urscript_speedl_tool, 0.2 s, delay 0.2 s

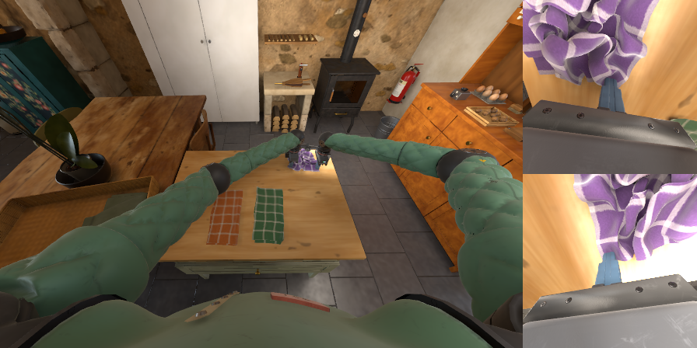R 334 806 715, 0 100 1, 0 -1 100, 0. L 177 806 734, -1 100 0, 0 0 -100, 0. Base. Head 0 50. Camera 1608, 0 77 64, 100 0 0

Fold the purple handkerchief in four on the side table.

speedl(in_tool([-0.001, 0.000, 0.017, 0.00, 0.00, 0.00]), a=5) # right
rq_move(255) # right
speedl(in_tool([0.000, 0.003, 0.019, 0.00, 0.00, 0.00]), a=5) # left
rq_move(254) # left
set_base([0.000, 0.000, 0.00])
set_head([0.00, 0.00])
